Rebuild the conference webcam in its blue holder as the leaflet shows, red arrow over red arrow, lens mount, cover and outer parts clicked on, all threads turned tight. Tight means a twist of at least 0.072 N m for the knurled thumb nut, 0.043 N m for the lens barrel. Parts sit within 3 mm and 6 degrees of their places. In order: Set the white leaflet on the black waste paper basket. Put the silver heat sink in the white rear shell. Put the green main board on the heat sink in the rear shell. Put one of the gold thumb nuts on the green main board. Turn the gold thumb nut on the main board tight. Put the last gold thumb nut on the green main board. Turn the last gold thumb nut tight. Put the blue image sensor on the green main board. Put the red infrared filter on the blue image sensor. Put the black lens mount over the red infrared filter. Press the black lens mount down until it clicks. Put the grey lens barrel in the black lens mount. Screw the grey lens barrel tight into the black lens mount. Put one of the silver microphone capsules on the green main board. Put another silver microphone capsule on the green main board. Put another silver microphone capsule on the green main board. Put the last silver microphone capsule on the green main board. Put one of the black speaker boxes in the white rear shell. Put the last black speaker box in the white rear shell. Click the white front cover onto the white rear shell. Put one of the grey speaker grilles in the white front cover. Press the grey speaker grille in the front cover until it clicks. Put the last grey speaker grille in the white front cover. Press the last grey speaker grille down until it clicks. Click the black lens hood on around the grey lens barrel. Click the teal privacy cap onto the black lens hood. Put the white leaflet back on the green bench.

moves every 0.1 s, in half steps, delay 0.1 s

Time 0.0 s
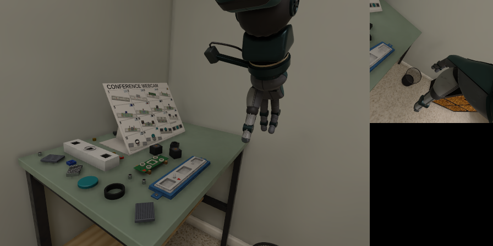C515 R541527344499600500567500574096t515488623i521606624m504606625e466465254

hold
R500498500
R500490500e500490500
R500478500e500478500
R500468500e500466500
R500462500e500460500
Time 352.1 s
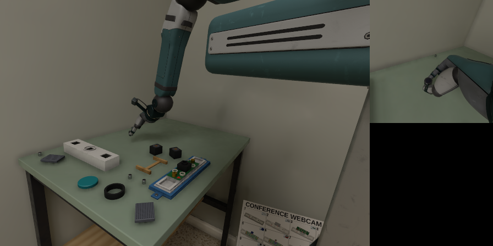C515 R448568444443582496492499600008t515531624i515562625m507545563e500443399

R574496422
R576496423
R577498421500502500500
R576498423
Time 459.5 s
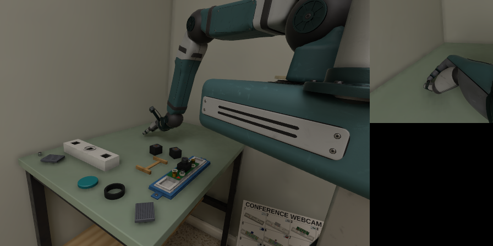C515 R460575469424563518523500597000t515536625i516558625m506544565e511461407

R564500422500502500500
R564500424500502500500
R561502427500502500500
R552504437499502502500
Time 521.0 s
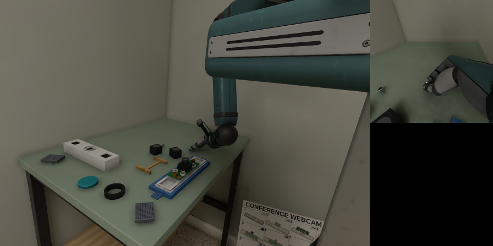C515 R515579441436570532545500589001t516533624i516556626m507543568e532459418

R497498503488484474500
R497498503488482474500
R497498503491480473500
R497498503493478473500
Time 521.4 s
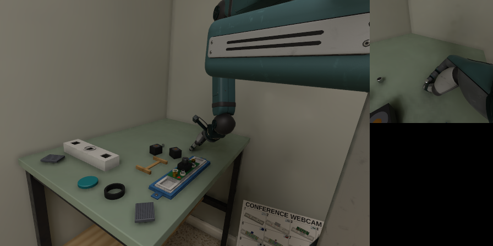C515 R515579442448584518533500595001t516533624i516556626m507543568e532450418

R496500501492478475500
R496500501494478476500
R497500503496476476500
R495500503496476476500
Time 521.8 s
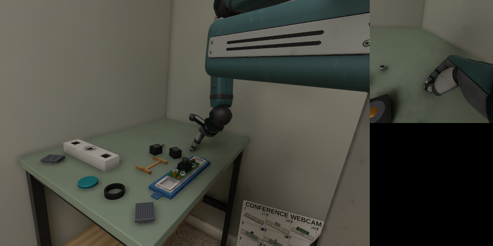C515 R515579442462592506516500599001t516533624i516556626m507543568e531444417

R495500503497476479500
R496500501499474479500
R496500501499474479500
R495500503501474480500
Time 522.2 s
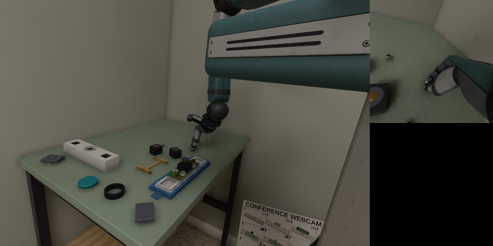C515 R515579442477597499497500600001t515533624i516556626m507543568e530440416

R496500501503474480500
R496500501503472480500
R494500500503472480500
R494500500505474483500
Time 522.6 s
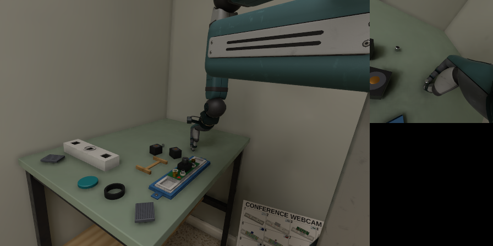C515 R515579442491600498479500598001t515533624i516556626m507543568e529439416

R496502499505474483500
R496502499507472483500
R496502499507472483500
R497502497506478485500
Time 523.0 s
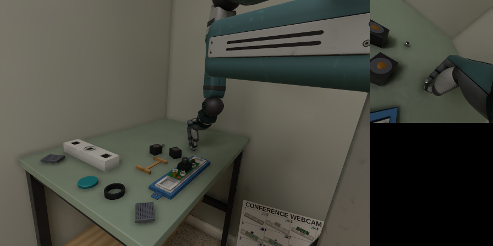C515 R514578442504600502460500592001t515533624i516556626m507543568e528438415

R497502497505482489500
hold
hold
R500502500500500500500
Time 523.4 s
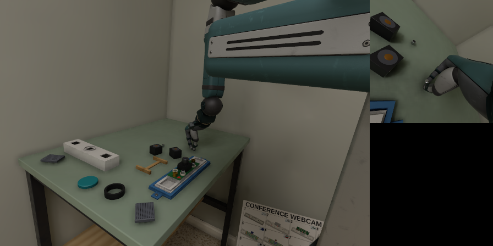C515 R514578442510599506450500587001t515533624i516556626m507543568e527438415

hold
hold
Rt500502499i500498499
Rt500501500i500501500
Rt500498500i500502500
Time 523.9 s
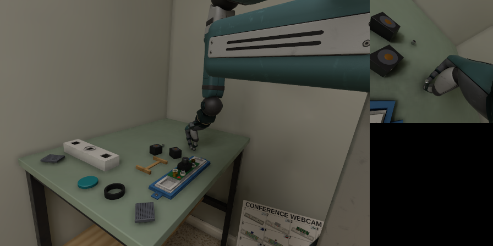C515 R514578442511599506450500587002t515533624i516556626m507543568e527438415

R501502498t500496500i499505500
Rt500496500
hold
Rt500501500i499504501
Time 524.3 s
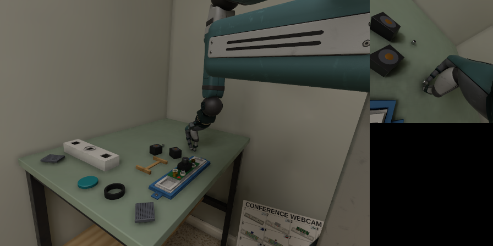C515 R514579442510599506450500587007t515529624i516558625m507543568e527438415

Ri499504501
Ri499505501
hold
Ri499505501
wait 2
R498502499501494496500i499505501
R495502495503488495500
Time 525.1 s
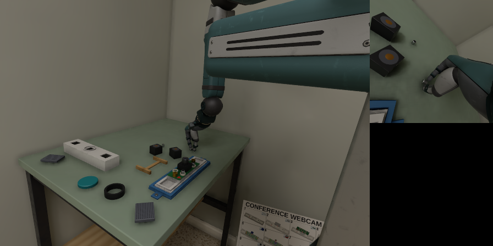C515 R514578442511599506450500586007t515530624i515561626m507543568e527438415

R494504492506486493500
R494504492506486493500t500499500i499507500m500500501
R496504493504488493500m500500502
R495504495502492494500i500505499m500499503
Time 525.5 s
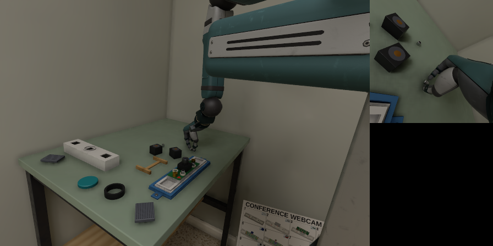C515 R513578440515598511441499581009t515530624i515565626m507543569e525438414

Ri500503499m500499503
Ri500501499m500500502
Rt501502500i501497500m500501502
R500502500500500500500t501503500i501495500m500501499
Rm500501498
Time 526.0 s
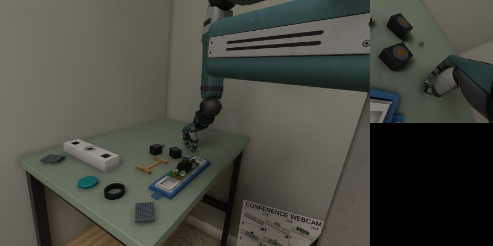C515 R513579440516598512439500579010t515530624i515568625m507543573e525438414

Rm500500497
Ri500497500m500500497
Rt500502500
Ri500497499
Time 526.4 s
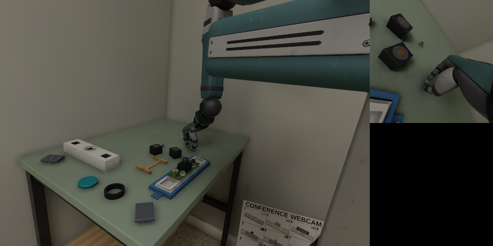C515 R513579440516598512439500579006t515532624i516564625m507544569e525438414

Rt500503499
Rt500503499i500496499m500500499
Rt501503499
hold
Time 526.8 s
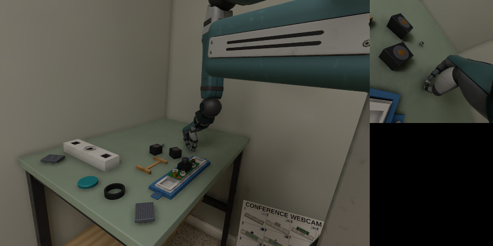C515 R513579440516598512439500579002t515535623i516561624m507544568e525438414

Rm500500499
Ri500499500
hold
hold
R499500502497508505500
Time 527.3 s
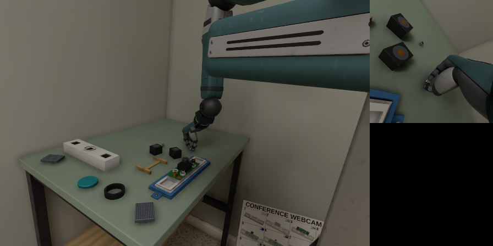C515 R513579440516598512439500579001t515536623i516560624m507544567e525438414

R501500502493516511500
R501500502490522514500
R503500503490526516500t500501500
R503500503492528516500
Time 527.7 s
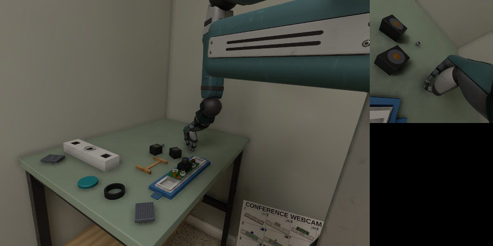C515 R513579440509599505450500587001t515536623i516560624m507544567e526438414

R503500503491528518500m500500501
R504500501493528519500
R506500502495528519500
R506500502495528519500
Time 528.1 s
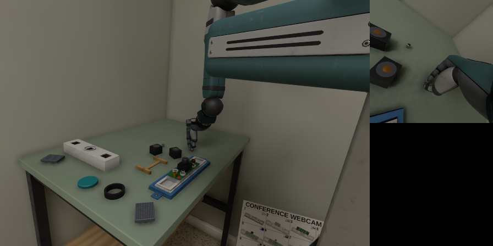C515 R513579440496600499470500595001t515536623i516560624m507543567e527438415

R504500499495528519500
R504502499497528520500
R504502499497528520500
R504502499499528520500
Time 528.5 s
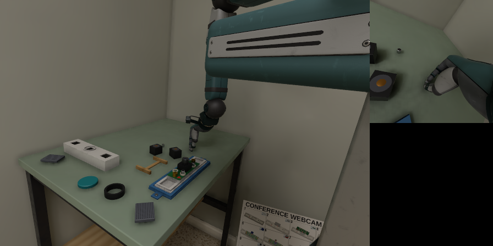C515 R513579440483599498488500599001t515536623i516560624m507543568e528439415

R504502499501526521500
R504502499501522519500
R504502499500516515500
R502502499500508508500
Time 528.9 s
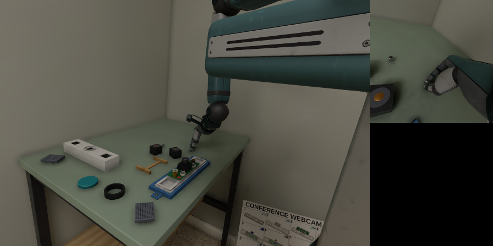C515 R513579440468595502507500600001t515536623i516560624m507543568e529442416

hold
R500500500500500500500
hold
hold
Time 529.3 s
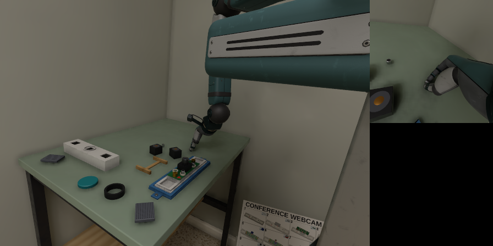C515 R514579440465594504511500599001t515536623i516560624m507543568e530443416

hold
Ri500500501
Rt500499500i500501500
hold
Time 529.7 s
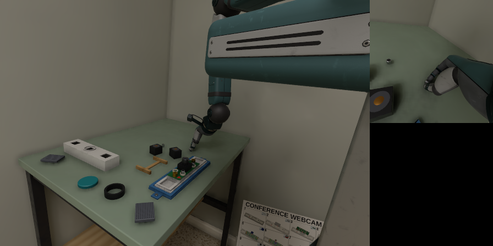C515 R514579440465594504511500599001t515536623i516560625m507543568e530443416

hold
hold
hold
R504492499
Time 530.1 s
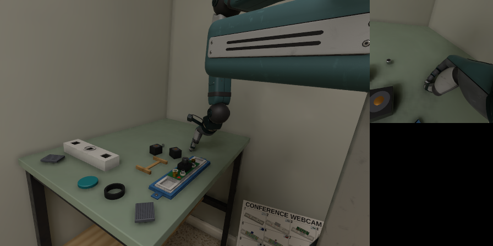C515 R514579440465594504511500599002t515535623i516561624m507544568e530443416

R506482500500502500500t500498500i500502500
R506480500t500495501m500500502
R506486500t500495501i500503501m500499503
R504492499t500495501i499502501m500499504
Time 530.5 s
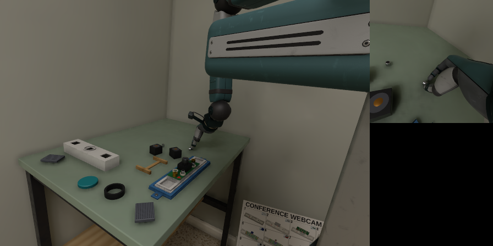C515 R515576440465594504512500599004t515533623i516562624m507544568e530440416

Ri499502501
Rm499500502
Rm499501502
hold
Rm500501502
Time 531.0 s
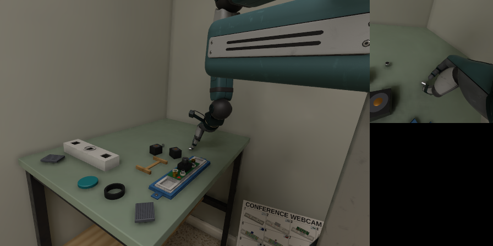C515 R515575440465594504512500599010t515529624i515565626m506543573e531439416

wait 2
R498504501500506506500
R493508502501510511500
R493510502503510511500
R493510502503508511500
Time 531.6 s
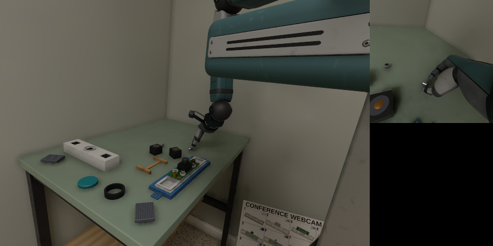C515 R514576440462592506516501599011t515529624i515565626m506543574e530441416

R496514501502506507500
R498518499
R500512500
hold
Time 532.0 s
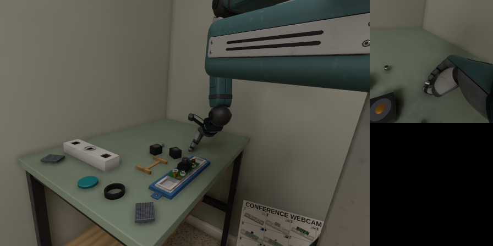C515 R513579441457590509520500598011t515529624i515565626m506544574e530445417

Rt500505500i501494500
hold
Ri501494500
Rt499505500i500494500
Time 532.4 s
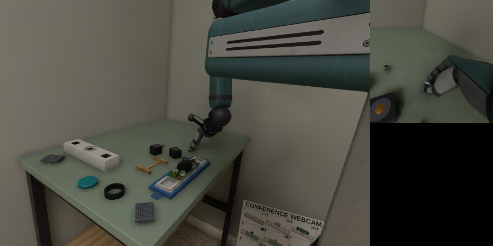C515 R513579440457590509520500598006t516531625i516560626m506544574e530445417

Rt499505500i500494500
R501504502500500500500t499506500i501494500
Rt499503499
Rt499507498i501494498m500500499
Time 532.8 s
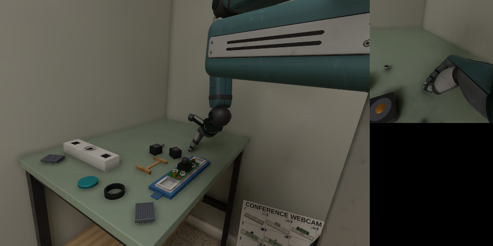C515 R513578440457590509520500598002t516533625i516556626m506544574e530445417

Rt499507497i501494497m500500497
hold
Rm500500497
Rm500500497
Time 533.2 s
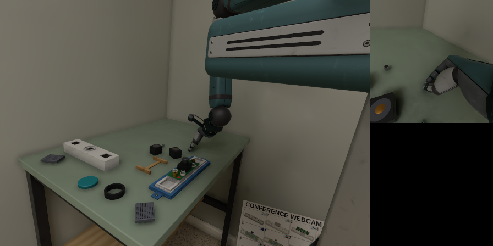C515 R513579440457590509520500598001t517533624i517555625m506544571e530445417

hold
R500502500m500500497
R500498500
R499496502499496496500
R499494502499490489500t500506499i500496499m500500499
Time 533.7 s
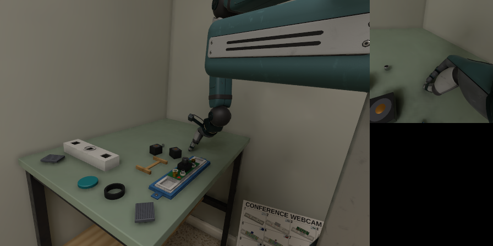C515 R513578441458590508519500598001t515534624i517555625m506544568e530445417

R498492501498482483500t501505499
R497492503497478479500
R495494503498474477500m500500501
R495496503500472477500
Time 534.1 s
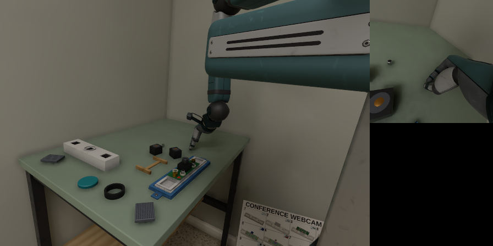C515 R513577441471596501503500600000t516537624i517552625m506544567e529440416

R496498501500472477500
R496498501501474480500
R496500501503472480500t499501500
R496500499503472480500
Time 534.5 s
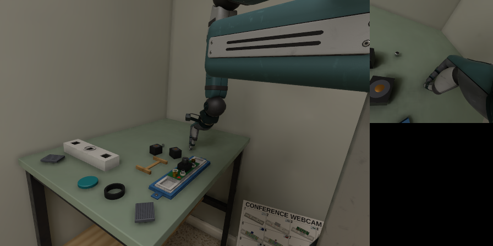C515 R513577441485599498485500599000t516538623i517552625m506544568e528437415

R496500499505472481500i500498500
R496500499505472481500
R496500499507472481500t499501500
R496502499507472481500t499502500i500498499
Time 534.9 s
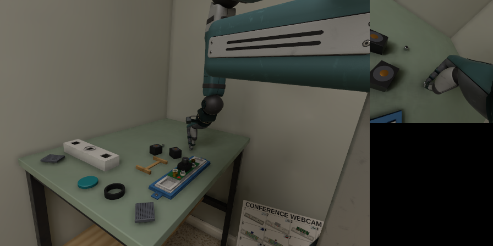C515 R513577441500600500465500594000t516538624i517551625m506544568e527436414

R497502497509472482500
R497502497508472484500i501498499
R497502497510472484500
R497502497513472483500t500502499
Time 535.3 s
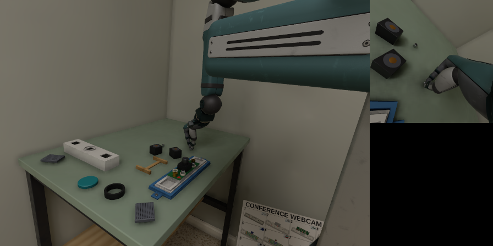C515 R512577441514599509443500582000t516538624i517551625m506544568e525436414

R497502495513472483500t500503499i500497499
R497502495514472485500i500496499
R499504496516474486500t500503499m500500499
R499504496516474486500
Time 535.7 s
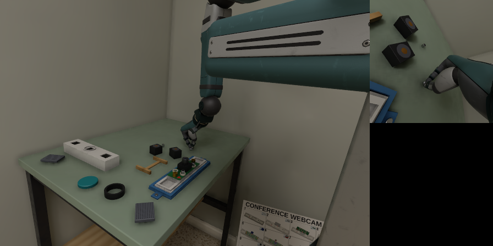C515 R512577441521595522429500570000t516539624i517551625m506544568e524437413

R499504496517474484500
R499504496519474484500m500500499
R499504496520476487500
R499504496522478487500
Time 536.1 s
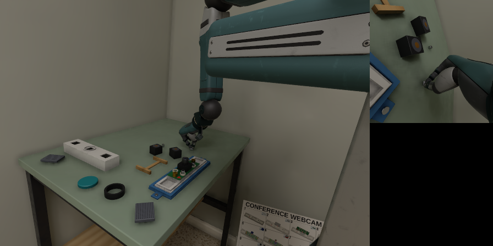C515 R512577440526587541416500554000t516539624i517551625m506544567e522441413

R500506494524478488500
R502506494526478488500
R502506494526480488500
R501506496528482489500
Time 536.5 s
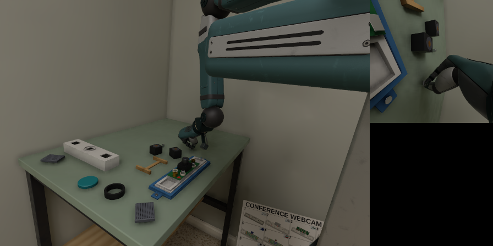C515 R512577440526576560408500540000t516539624i517551625m506544566e520447413

R501506496527484491500
R501506496522488494500
R501506496516492496500
hold
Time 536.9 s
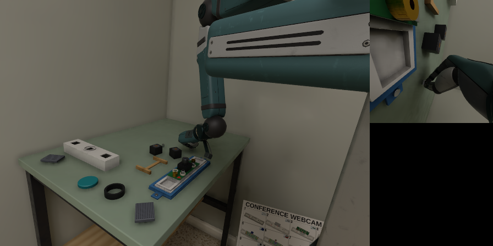C515 R512577440524564573405500531000t516539624i517551625m506544566e519453413

hold
hold
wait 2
R501494502497502503500
R501488502494506507500
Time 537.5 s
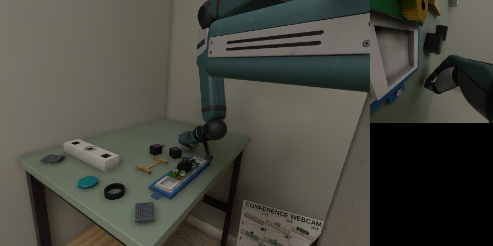C515 R512577440524563574405500531000t516539624i517551625m506544566e519454413

R501488502490512514500
R501494502485516519500i500497499
R501496504482518522500t500499500i500501500m500500502
R501496504482520522500t500494501i499509501m500500505
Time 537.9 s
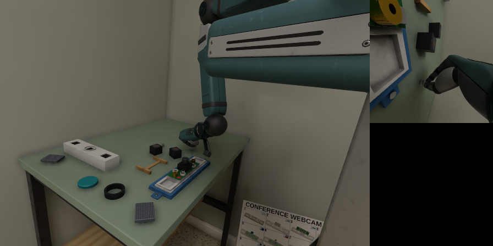C515 R512575440523571566409493540000t516539624i517551625m506544566e520450413

R503496503482522522500t499490501i498514501m500500506
R503498503482522522500i499513500m500500506
R503498503484522523500i499508500m500500502
R503498505484522523500m500500502
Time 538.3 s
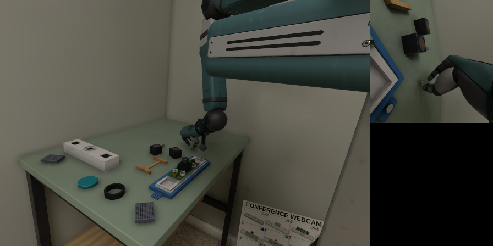C515 R513575440519583552418484555009t515530625i516563625m506544573e522447414

R503498505484522523500
R503498503482524522500
R503498503482524522500
R503498503484524523500
